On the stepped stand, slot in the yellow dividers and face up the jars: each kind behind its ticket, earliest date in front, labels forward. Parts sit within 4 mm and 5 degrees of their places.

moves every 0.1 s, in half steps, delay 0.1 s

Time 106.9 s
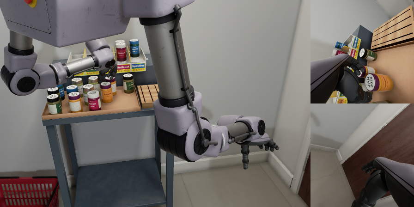C527 R587655451528596499572480566096t515488623i526605624m505606625r484606622l460602603e515580373 L442616544463591521449499414056t515489625i524418626m505418626r489460566l473463559e396578451

L548500502500510500500 B500500525
L550500502500510500500 B500500525
L550500502500510500500 B500500525
L548500502502510500500 B500500524
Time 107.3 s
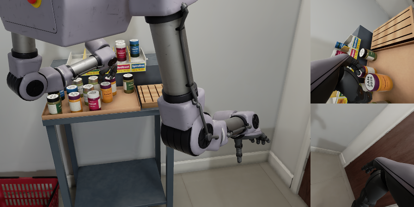C527 R583655461528596501567480571096t515488623i526605624m505606625r484606622l460602603e517580377 L442616544464591521449499414056t515489625i524418626m505418626r489460566l473463559e403580446

L546500502500510500500 B500500524
L546500502500508500500 B500500523
L542500502500508500500 B500500522
L540500502500508500500 B500500521
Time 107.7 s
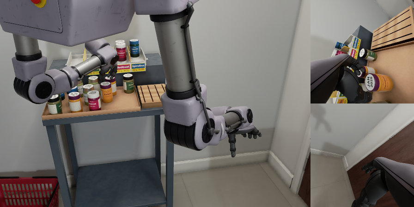C527 R579655469528596503562480576096t515488623i526605624m505606625r484606622l460602603e518580382 L442616544464591521449500414056t515489625i524418626m505418626r489460566l473463559e409582443

L536500501500508500500 B500500519
L534500503500508500500 B500500517
L530502501500506500500 B500500515
L524500501500504500500 B500500513
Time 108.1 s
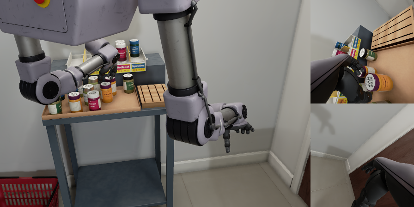C527 R575655476527596504558480579096t515488623i526605624m505606625r484606622l460602603e519580385 L442616544463591521449500414056t515489625i524418626m505418626r489460566l473463559e414582441

L520500501500504500500 B500500511
L514500501 B500500508
L510500500500502500500 B500500505
L506500500 B500500503
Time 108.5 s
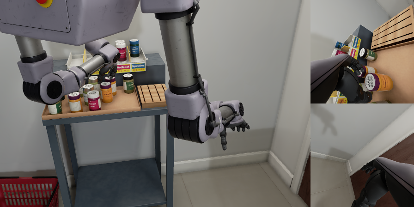C527 R572655480527596505556480581096t515488623i526605624m505606625r484606622l460602603e520580387 L442616544463591521450500414056t515489625i524418626m505418626r489460566l473463559e417581440

hold
hold
hold
L502516500
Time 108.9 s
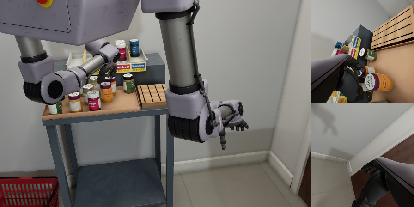C527 R572655481527596505555480581096t515488623i526605624m505606625r484606622l460602603e520580388 L442616544463591521450500414056t515489625i524418626m505418626r489460566l473463559e417581439

L502530500t500499500i500501500m500502500
L502536500t500496500i500504500m500505500
L500528500i500505500m500505500
L500516500t500495500i500505500m500505500
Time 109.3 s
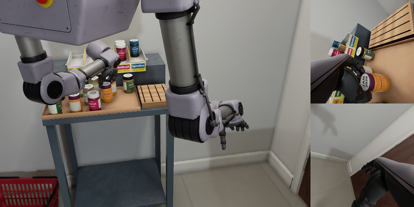C527 R572655481527596505555480581096t515488623i526605624m505606625r484606622l460602603e520580388 L442622544463591521450499414051t515487625i523420626m505421626r489460566l473463559e417581439

L500506500t500496500i500505500m500504500
Lt500500499i500502500m500501500
L500498500t501487498i499507499m500506498r500500499l500500499
L500484500t502473494i499513497m500512496r500500497l500500498
